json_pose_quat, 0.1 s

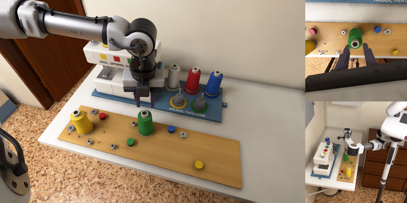R 603 18 168, 0 1 -100, 53 -85 0, 34. Base. Camera 324 -201 588, 54 37 -76, 55 -83 -1
{"arm": {"position": [0.603, 0.018, 0.168], "rotation": [0.002, -0.961, -0.276, -0.002], "gripper": 0.034}, "base": [0.000, 0.000, 0.000]}

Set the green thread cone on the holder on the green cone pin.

{"arm": {"position": [0.597, 0.019, 0.158], "rotation": [0.002, -0.962, -0.272, 0.002]}}
